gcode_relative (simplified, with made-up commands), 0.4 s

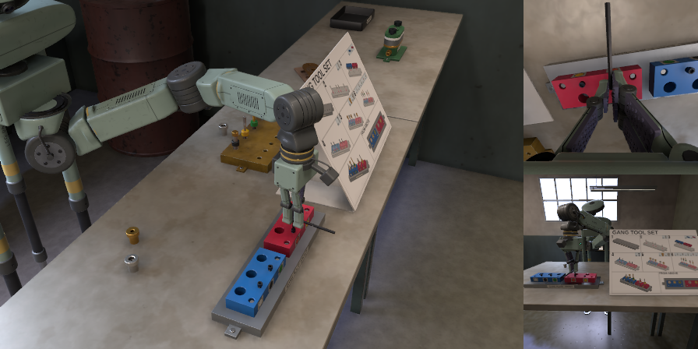R 834 25 91, 0 0 -100, -16 -99 0, 4. Base. Camera 1118 -765 767, -34 75 -56, 91 41 -1

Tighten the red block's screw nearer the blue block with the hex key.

G91 G1 X-1.5 Y-2.3 Z-0.1 A0.1 B-0.3 C-50.2 S0.0
